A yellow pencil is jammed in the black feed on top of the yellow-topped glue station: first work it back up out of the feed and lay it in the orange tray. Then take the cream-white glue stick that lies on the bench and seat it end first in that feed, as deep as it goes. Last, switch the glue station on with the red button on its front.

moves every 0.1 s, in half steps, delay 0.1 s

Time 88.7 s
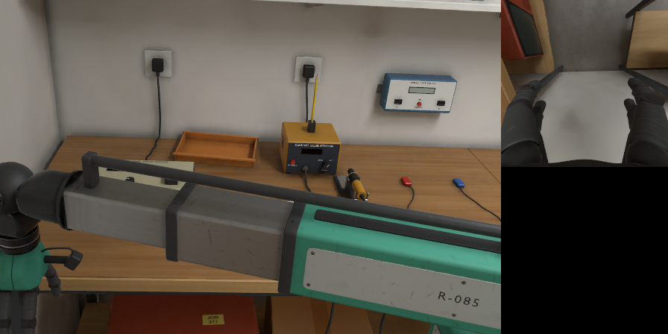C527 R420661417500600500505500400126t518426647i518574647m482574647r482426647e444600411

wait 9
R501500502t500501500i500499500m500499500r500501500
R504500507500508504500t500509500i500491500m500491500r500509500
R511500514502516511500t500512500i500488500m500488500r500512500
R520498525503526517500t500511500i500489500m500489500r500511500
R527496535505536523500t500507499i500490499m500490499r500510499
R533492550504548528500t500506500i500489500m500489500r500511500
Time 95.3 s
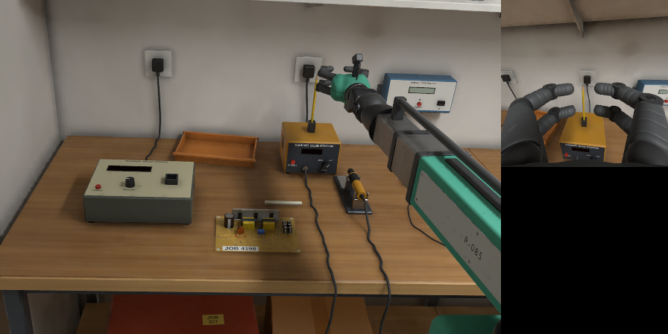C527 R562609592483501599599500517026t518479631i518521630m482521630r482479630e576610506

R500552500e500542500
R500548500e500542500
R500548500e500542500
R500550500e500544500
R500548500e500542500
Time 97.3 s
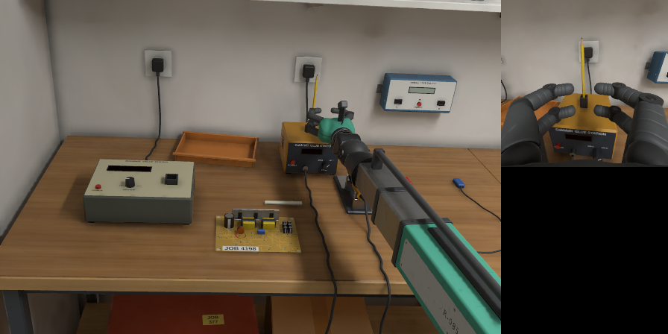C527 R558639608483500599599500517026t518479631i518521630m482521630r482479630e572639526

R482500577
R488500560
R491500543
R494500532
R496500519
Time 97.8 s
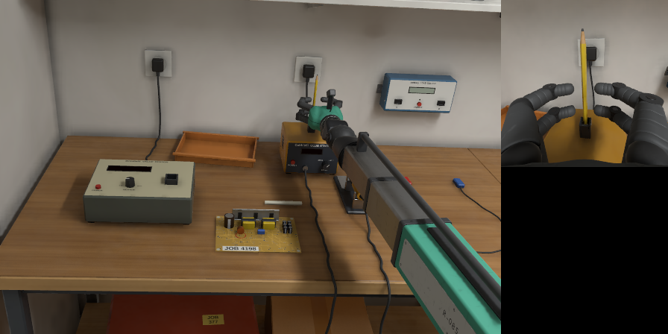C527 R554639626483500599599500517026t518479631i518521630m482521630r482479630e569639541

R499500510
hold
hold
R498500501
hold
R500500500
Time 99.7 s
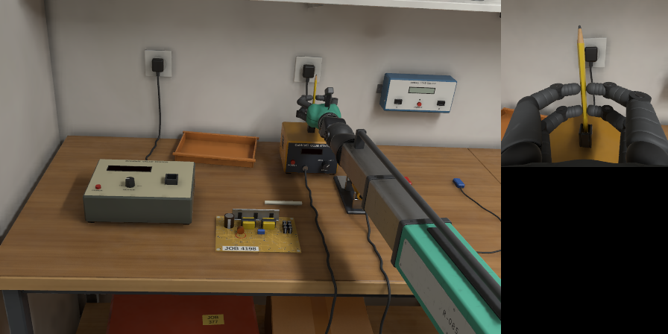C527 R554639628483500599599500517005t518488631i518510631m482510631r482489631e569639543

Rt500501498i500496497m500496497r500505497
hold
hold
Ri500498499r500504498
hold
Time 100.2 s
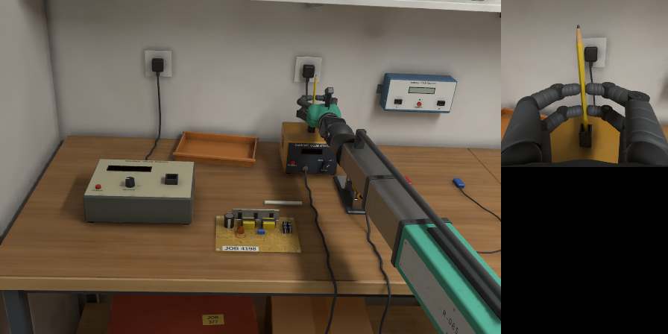C527 R554639628483500599599500517004t518488630i518509630m482510631r482490630e569639543

hold
R500496500
R500484500e500484500
R500468500e500468500
R500454500e500460500
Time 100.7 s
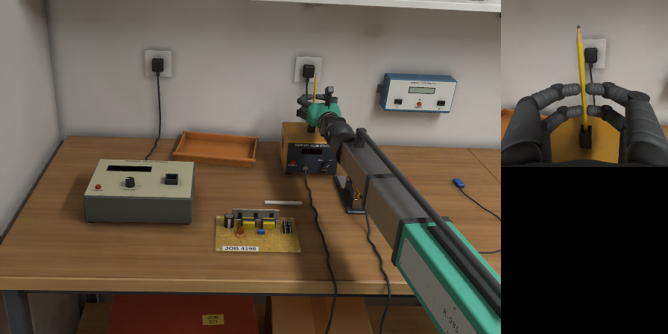C527 R554637628483500599599500517004t518489630i518509630m482510631r482490630e569636543

R500446500t500501500r500503499e498456501
R500446500e498456501
R500448500e498458501
R500452500e500458500
R500454500e500458500
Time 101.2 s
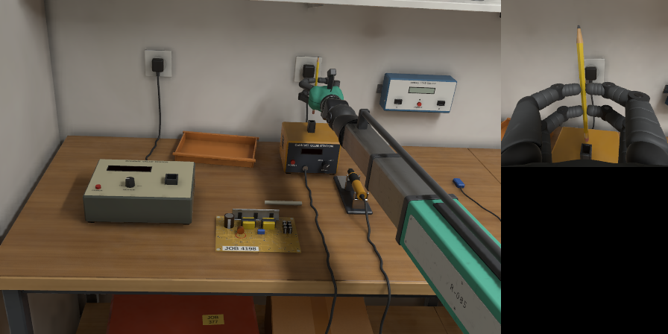C527 R554623628483498599599500517004t518489630i518509630m482510631r482490630e569623543

R500460500e500458500
R500472500e500466500
hold
hold
R483506503499498494500i500497498
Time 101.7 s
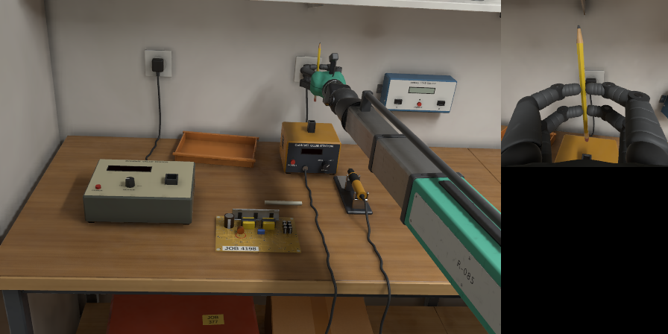C527 R554616628483500599599500517004t518489630i518509630m482510631r482490630e569616543

R466510507498496485500
R448518511496494474500
R435524512493492466500
R427528512494492464500m500496497
R429532511492490465500
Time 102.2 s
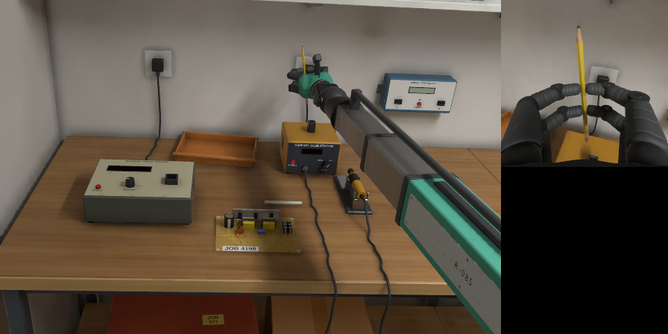C527 R541621631478508597595480523004t518489630i518509630m482510631r482490630e558616547

R433534509491490466500
R433538509489490467500
R437540509488488465500
R439542508486488466500
R442544505485488469500
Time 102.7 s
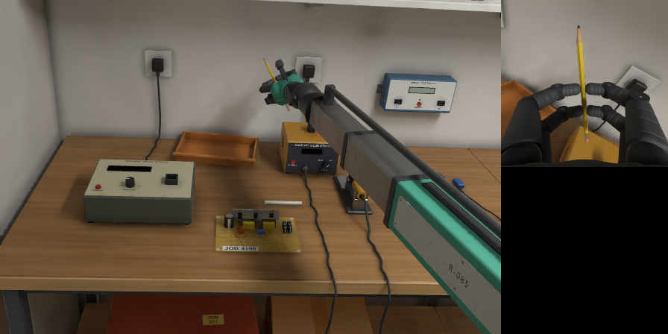C527 R523631633474524593581453535004t518489630i518509630m482510630r482490630e544616552

R442546505483488468500
R447548505483488468500
R449548506481488469500
R452550506479488471500
R455550507478488472500
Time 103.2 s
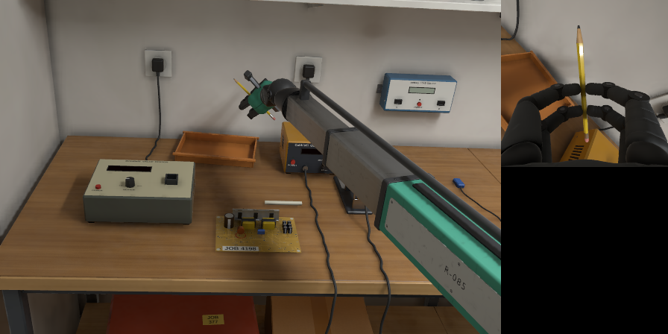C527 R508645634475546585560438551004t518489630i518509630m482510630r482490630e530616560

R458550505477488474500
R460550504476488473500
R463548504474488474500
R464548506475488475500
R465546505474488476500
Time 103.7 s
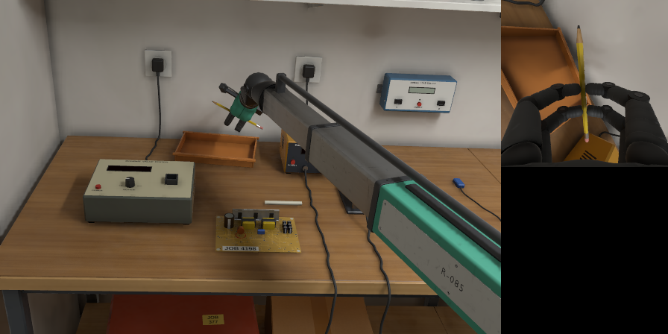C527 R497659635481569569537439571004t518489630i518509630m482510630r482490630e517616571

R467544504471490476500
R470540505472490477500
R473536505470490479500
R474534504468492480500
R474528504469494481500
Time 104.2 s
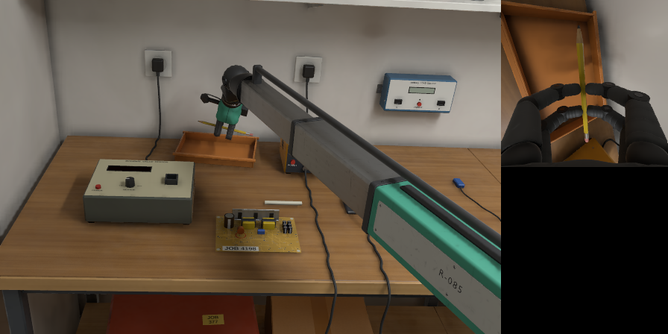C527 R489671636492588547517455588004t518489630i518509630m482510630r482490630e502616586

R482520504475494483500
R488514503480496487500
R492510503486498492500
R494506501491498496500
hold
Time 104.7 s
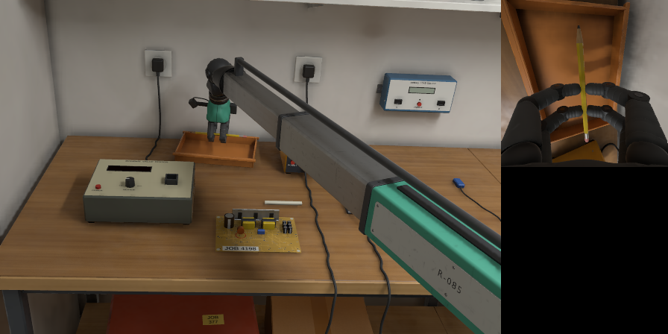C527 R485675636502596529509471595004t518489630i518509630m482510630r482490630e494616596

R500502500499500498500
hold
hold
R503498508503498501500
R503496517507494500500
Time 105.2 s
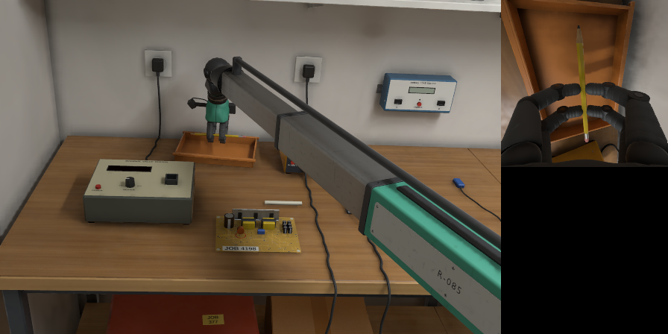C527 R485675636502596528508472596004t518489630i518509630m482510630r482490630e494616597

R505494520507492500500
R507494519507492500500
R505496516506494499500
R502498511504496500500
hold
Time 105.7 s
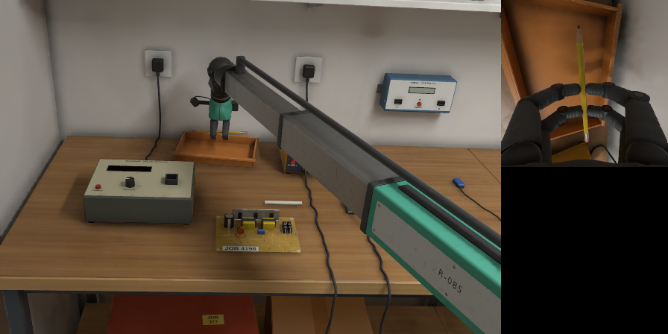C527 R486674641501594534502466594004t518489630i518509630m482510630r482490630e496616598

hold
hold
R500506500
R500518500e500520500
R500534500e500532500
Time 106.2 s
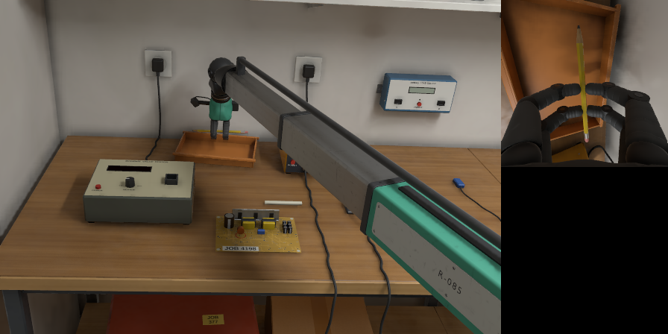C527 R486676642500594534501466594004t518489630i518509630m482510630r482490630e496618598

R500546500e499542503
R500548500e499544503
R500540500e499542498
R500526500e499526498
hold
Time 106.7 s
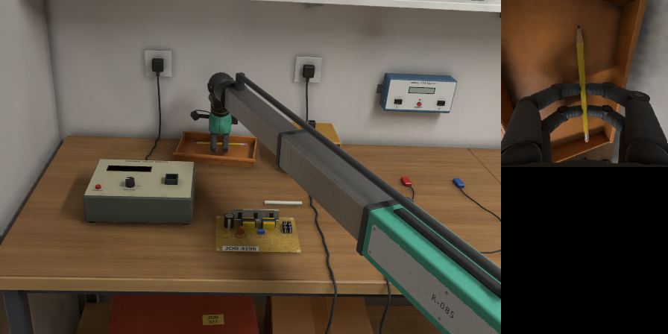C527 R486686642500594534501466594004t518489630i518509630m482510630r482490630e496629598

hold
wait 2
Rr500502499
Rt500501500i500499499m500499499r500501499
Rt500499500i500501500m500501500r500499500
Rt500498500i500502500m500502500r500498500
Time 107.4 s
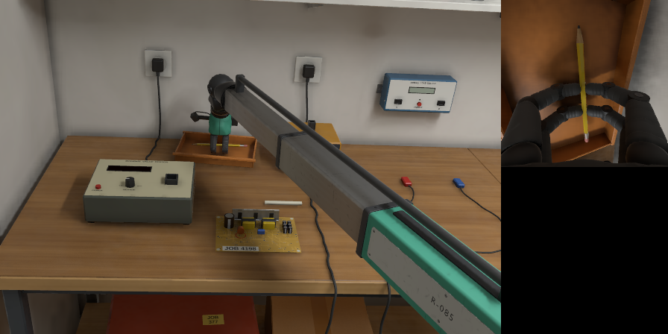C527 R486686642500594534501466594004t518489630i518509630m482510630r482490630e496629598

Rt500496500i500503500m500503500r500497500
Rt500495500i500504500m500504500r500496500
Rt500495500i500508500m500507500r500494500
hold
Rr500496500
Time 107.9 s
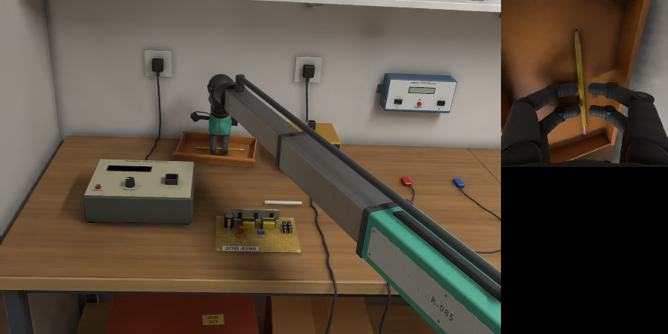C527 R486686642500594534501466594017t518482630i518515630m482516630r482484630e496629598

hold
hold
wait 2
R500496500
R500484500e500484500
R500466500e499468498
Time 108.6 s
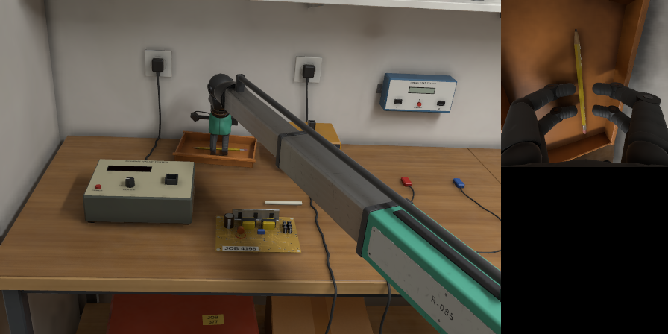C527 R486685642500594534501466594021t518481630i518518630m482519630r482481630e496627598

R500456500e499458498
R500456500e500456500
R500466500e500466500
R500484500
hold
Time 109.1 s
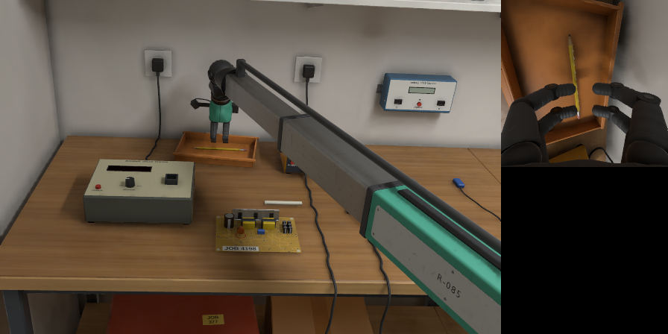C527 R486675642500594534501466594021t518481630i518518630m482519630r482481630e496618598

hold
hold
hold
R511492479509498504500
R525486456517496508500
R539478431521494511500
